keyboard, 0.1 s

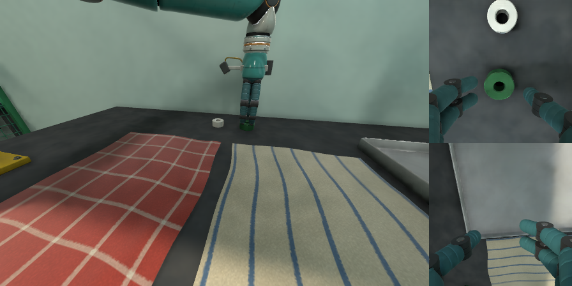R 391 -47 146, 1 100 0, -26 0 -96, 46, tips 0 -33 145, 12 31 147, -12 31 147. L 95 122 392, -1 100 0, 24 0 97, 55, tips 0 36 146, 12 -35 147, -12 -35 147. Base. Head 14 29. Camera 163, 0 48 88, 100 0 0

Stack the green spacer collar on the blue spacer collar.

L> f6 s1 x10 thumb 0 5 1 index 0 -3 1 middle 0 -3 1
